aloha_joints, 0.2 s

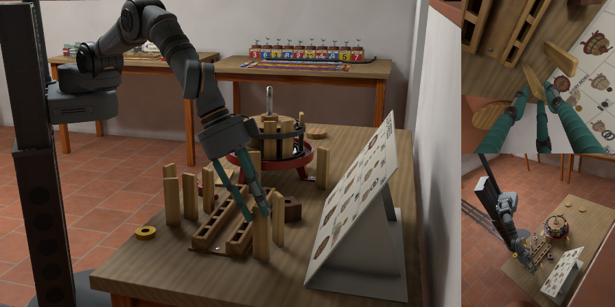R joints 71 -1 59 69 13 29 -40, 360 -706 118, 30 -40 -87, 80 60 0, 36. Torso joints 734. Base. Camera 12 -1556 556, 30 90 -32, 95 -33 -2
[1.238, -0.017, 1.024, 1.211, 0.222, 0.498, -0.700, 0.28, 0.734, 0.000, 0.000, 0.000]

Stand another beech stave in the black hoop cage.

[1.231, -0.011, 1.024, 1.213, 0.215, 0.494, -0.684, 0.07, 0.734, 0.000, 0.000, 0.000]
